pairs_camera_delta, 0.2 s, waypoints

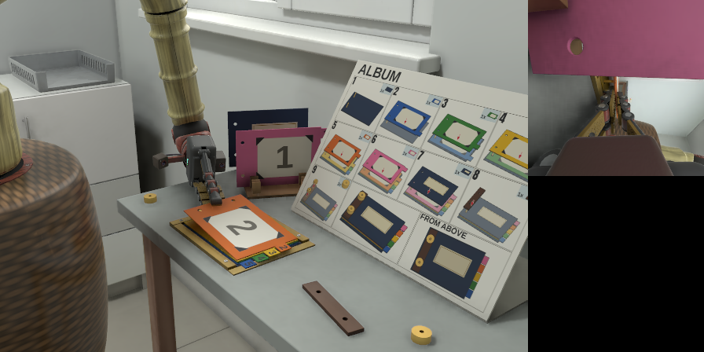R -88 46 1038, 26 51 -82, 9 -86 -50, 1. Base. Camera 452, 0 -93 -37

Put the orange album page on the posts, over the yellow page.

position x=-2 y=+0 z=+3 rotation rx=+1.6 ry=+0.3 rz=+0.6 grip=+15 | base forward=+0 left=+0 turn_left=+0.0
